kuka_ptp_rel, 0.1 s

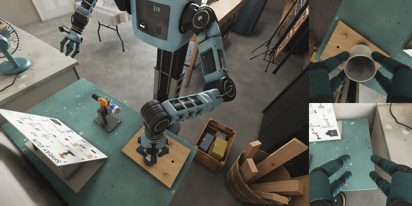R joints 61 120 -96 133 44 -16 134, 380 -439 1070, 71 3 -71, 3 -100 -1, 36, tips 19 -26 131, 19 26 131, -19 26 131, -19 -26 131. L joints 31 44 -25 93 -128 104 -30, 489 333 1017, 1 0 -100, 63 -78 1, 39, tips 19 27 130, 19 -28 131, -19 -28 131, -19 28 131. Torso joints 852. Base. Camera 677 471 1559, -53 -40 -75, -64 77 4

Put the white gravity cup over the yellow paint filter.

R: PTP_REL {A1 0.11, A2 -0.01, A3 -0.18, A4 -0.02, A5 -0.16, A6 0.03, A7 0.07}
R: GRIP(36.4)
L: PTP_REL {A1 4.59, A2 -0.81, A3 -4.55, A4 0.26, A5 2.27, A6 0.86, A7 14.65}
L: GRIP(23.9)
